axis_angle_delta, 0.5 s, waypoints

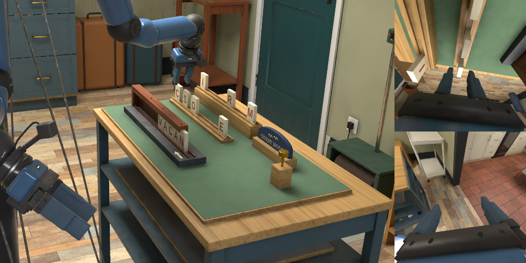R 402 -438 224, 80 12 -58, 34 -90 28, 94. L 202 704 109, -24 26 -93, -75 -67 1, 34. Base. Camera 793 -1176 720, -25 89 -38, 96 29 4

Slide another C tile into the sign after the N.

right position: 0.0 -0.1 0.0
left position: 0.1 -0.1 -4.0; rotation: 0.98 0.17 -0.03 0.8; gripper: 2.6
base: 0.0 0.0 0.0
